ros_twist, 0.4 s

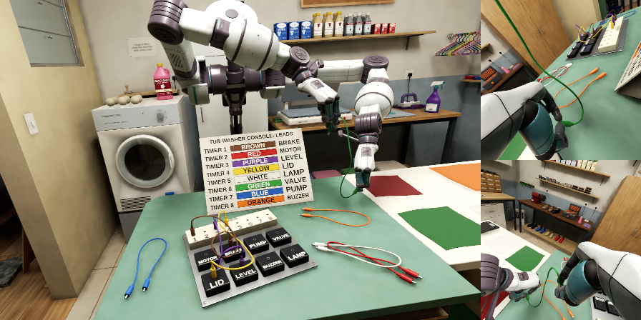R 587 274 314, -4 27 -96, 99 16 1, 0, tips 20 46 153, 24 73 155, 9 56 79. L 610 393 58, 0 1 -100, -90 43 0, 0, tips 25 -44 134, 27 -70 135, 9 -56 78. Base. Camera 1442 -127 536, -93 8 -35, 11 99 -7

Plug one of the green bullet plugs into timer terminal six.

right_twist: {linear: {x: -0.001, y: 0.030, z: 0.093}, angular: {x: -0.55, y: -0.02, z: -0.34}}
right_gripper: {position: 0.000}
right_thumb: {thumb_x: 0.000, thumb_y: 0.000, thumb_z: 0.000}
right_index: {index_x: 0.000, index_y: 0.000, index_z: 0.000}
right_middle: {middle_x: 0.000, middle_y: 0.000, middle_z: 0.000}
left_twist: {linear: {x: -0.011, y: -0.044, z: -0.063}, angular: {x: 0.00, y: 0.00, z: 0.00}}
left_gripper: {position: 0.000}
left_thumb: {thumb_x: 0.000, thumb_y: 0.000, thumb_z: 0.000}
left_index: {index_x: 0.000, index_y: 0.000, index_z: 0.000}
left_middle: {middle_x: 0.000, middle_y: 0.000, middle_z: 0.000}
cmd_vel: {linear: {x: 0.000, y: 0.000}, angular: {z: 0.000}}
